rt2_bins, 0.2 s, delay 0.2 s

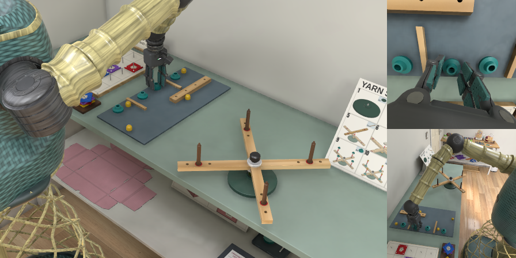R 697 249 37, 0 0 -100, -100 4 0, 41. Base. Camera -237 -1224 1109, 49 63 -60, 80 -60 2

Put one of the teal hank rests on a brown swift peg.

0 128 128 128 128 128 128 253 128 128 128
